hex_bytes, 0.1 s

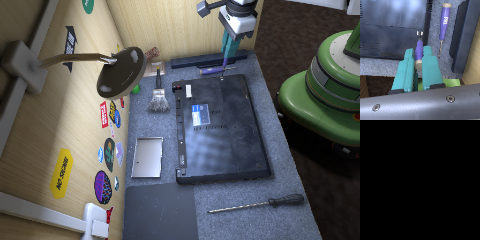R 86 455 507, -13 99 1, -32 -6 94, 13. Camera 1353, -9 84 53, 99 11 0

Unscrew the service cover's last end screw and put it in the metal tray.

800800800800800800F5A
